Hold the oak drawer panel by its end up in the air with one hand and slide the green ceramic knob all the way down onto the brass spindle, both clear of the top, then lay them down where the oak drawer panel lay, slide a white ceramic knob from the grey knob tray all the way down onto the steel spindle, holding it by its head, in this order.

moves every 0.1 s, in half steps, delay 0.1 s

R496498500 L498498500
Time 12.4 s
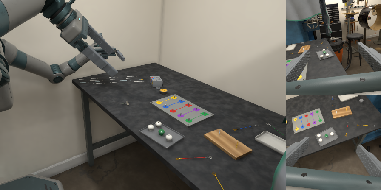C525 R478555422562573528519521404128e416529324 L458594552540507409408497460128e361631591

R496492500 L496492500
R496478500e502478502 L496480500e502480500
R498460500e502460502 L496460502e502462500
R498442500e500442502 L498442502e504446500
R496438500e498438504 L498436500e504442502
R496438502e498438504 L498438500e504444502
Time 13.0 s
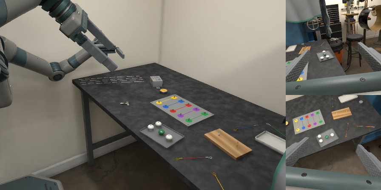C525 R478550422562573528519521404128e416524324 L458588552540507409408497460128e361626592

R496446502e502444502 L496446500e502448500
R498452502e504450500 L496452502e500450498
R498464500e508460499 L496464500e498458496
L498480500
R496492500
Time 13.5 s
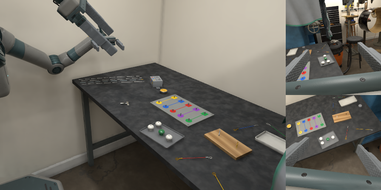C525 R478539422562573528519521404128e416512324 L458577552540507409408497460128e361615592

hold
hold
L496496502
hold
B501499498
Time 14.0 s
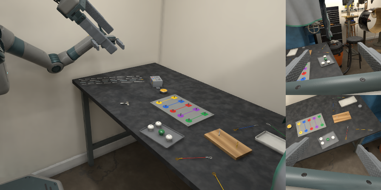C525 R478538422562573528519521404128e416511324 L458576552540507409408497460128e361614591

B507493491
B515484479
B524473466
B531464454
B537457445
